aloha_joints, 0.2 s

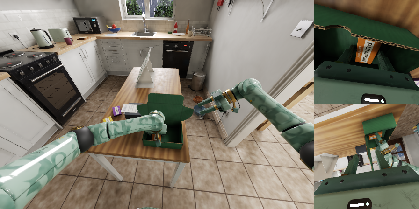R joints 66 39 -50 69 137 -96 -42, 576 -190 195, -1 76 -65, -100 1 3, 50. L joints 60 16 -78 86 70 -98 98, 504 44 17, 25 0 -97, 0 100 0, 70. Torso joints 314. Base. Camera 158 8 595, 73 7 -68, 10 -100 0
[1.052, 0.276, -1.367, 1.494, 1.227, -1.710, 1.708, 0.64, 1.145, 0.677, -0.872, 1.199, 2.383, -1.681, -0.727, 0.46, 0.314, 0.000, 0.000, 0.000]

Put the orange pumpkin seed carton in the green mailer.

[1.098, 0.293, -1.344, 1.572, 1.317, -1.816, 1.774, 0.64, 1.145, 0.678, -0.872, 1.202, 2.383, -1.680, -0.726, 0.46, 0.314, 0.000, 0.000, 0.000]
